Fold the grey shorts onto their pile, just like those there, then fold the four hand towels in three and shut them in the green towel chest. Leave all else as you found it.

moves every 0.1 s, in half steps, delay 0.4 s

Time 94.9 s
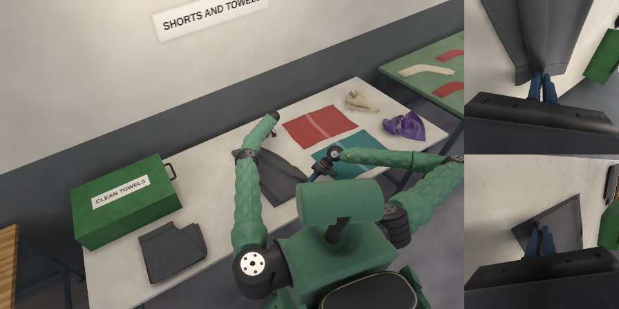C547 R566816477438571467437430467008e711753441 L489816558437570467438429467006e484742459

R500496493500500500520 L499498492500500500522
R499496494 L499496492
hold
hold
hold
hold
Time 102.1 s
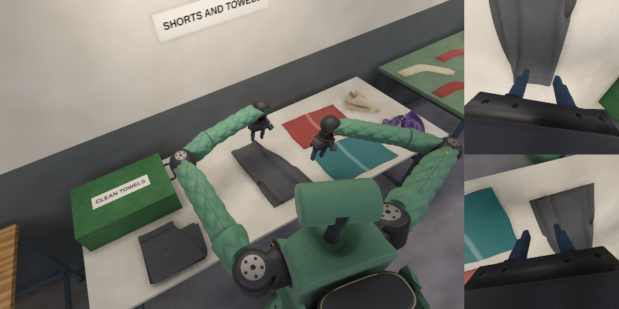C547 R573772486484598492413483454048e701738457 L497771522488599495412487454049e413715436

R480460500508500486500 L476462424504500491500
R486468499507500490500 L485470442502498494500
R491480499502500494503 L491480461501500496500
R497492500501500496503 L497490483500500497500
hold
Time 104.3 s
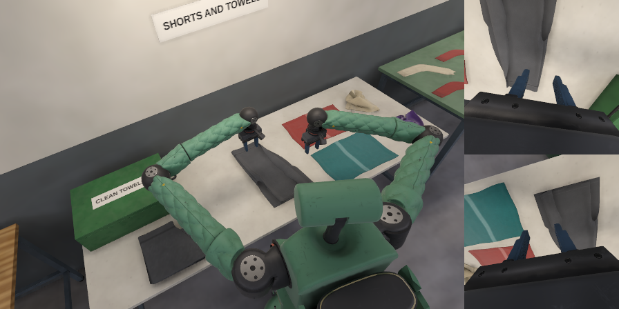C547 R566759487500600500412500453051e687732469 L490759497500600500412500453049e392713419

R478534496500534500500 L495500459
R478536499500536500504 L495500459500500500497
R478538499500536500500 L497502460
R478536499500536500505 L498502462
R478536499500536500500 L498502459e488500486
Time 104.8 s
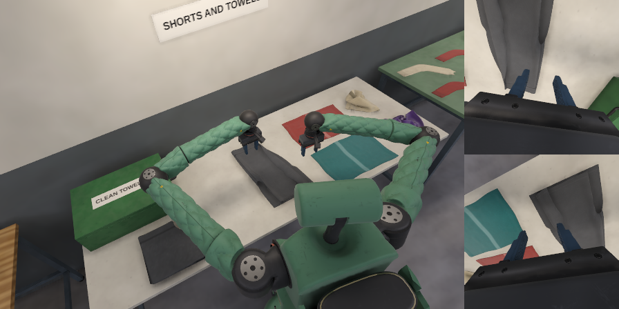C547 R563765487500600500405500470060e685735471 L490760491500600500412500453049e390713416

R478536499500534500504e479520512 L496502458e488504486
R478534496502534501500e479516512 L495500459e488510489
R477536498502536501504 L496500458500500500497e489508487
R478536499500536500500 L495500459e488508486
R478536499500536500505 L497502460e489506487
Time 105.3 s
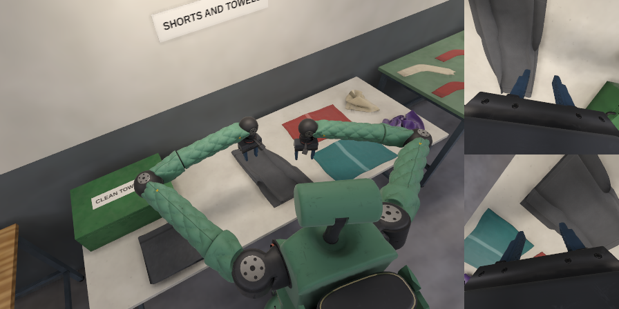C547 R557777488500600499400500507073e680741473 L489761480500600500412500453046e384713411

R478536499500536500500 L498502459
R478536499500534500504 L497502460
R478536499502536501500 L497500460
R478536496502534501504 L498502459500500500496
R478536499500534500500 L498502459
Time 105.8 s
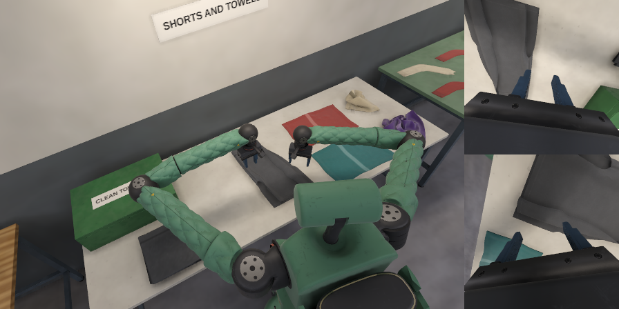C547 R551788488500600500408500540082e676746476 L488762470500600500412500453043e381713406

R478536499500534500504 L497500460498500499497
R478536499500536500500 L497500460
R478536499500536500505 L497502460
R478538499501536498500 L498502459
R481534499501534498500 L497502460
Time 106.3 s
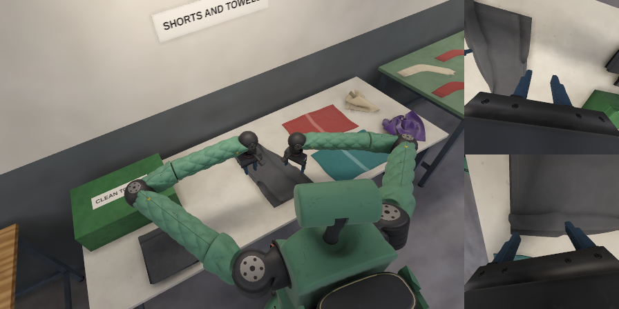C547 R546798488500600500426500568094e671753477 L488763459500600500412500453038e377714401

R484526498502526501500 L498500469e493502490
R491514499502514501500 L499498482e495500494
R494508498500506500500 L500498490
R495512496500502500500 L501500496
R494516498
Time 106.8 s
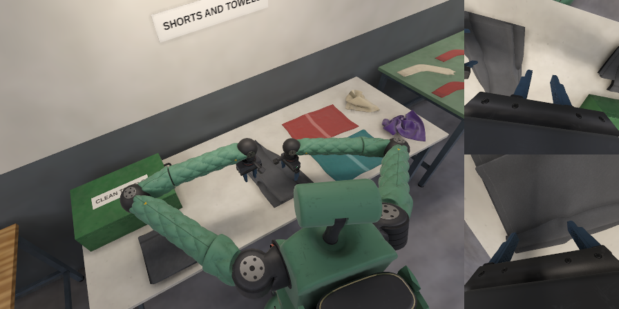C547 R541808488501600500449501586099e666759478 L487764450500600500412500453038e375715397

R492526497
R491528496
R492528494
R494528495
R495528496
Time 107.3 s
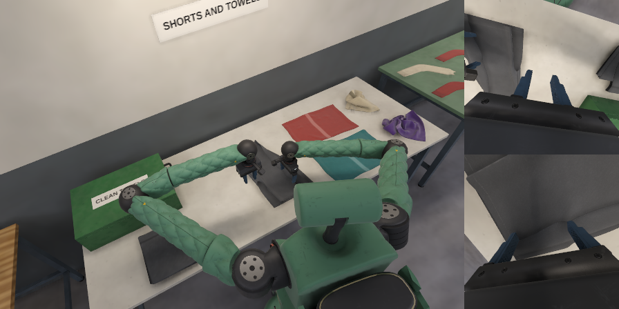C547 R539813488500600500453500588099e664762478 L487764449500600500412500453038e374715396

R498520499
R501512498
R506504502
R512498504
R523496509
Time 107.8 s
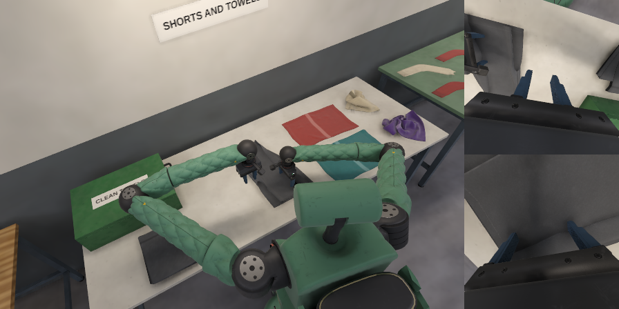C547 R537821488500600500453500588099e662765478 L487764449500600499412500453038e374715396

R531496515
R535498516
R537498517
R534496517
R536496519
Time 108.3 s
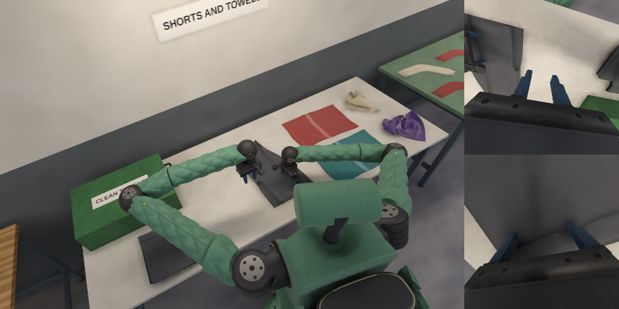C547 R541822490500600500453500588099e665765476 L487764449500600500412500453038e374715396

R537498517
R535498516
R535496516
R535496516
R537494517
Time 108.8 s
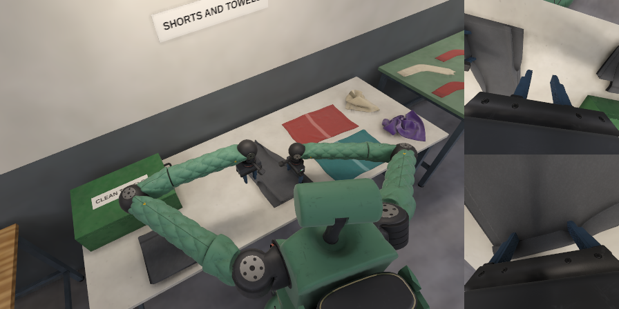C547 R551822495500600500453500588099e675762471 L487764449500600499412500453038e374715396

R534492517
R534490517
R534490515
R532484514e516484495
R529478514
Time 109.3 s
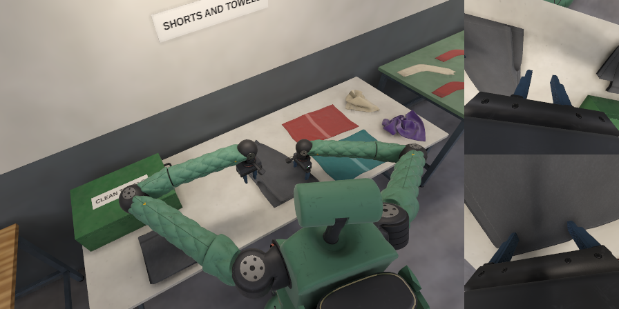C547 R560821500500600500453500588099e681760468 L487764449500600499412500453038e374715396

R525472513
R525472510
R519478509
R509482504500500500497
R498480503
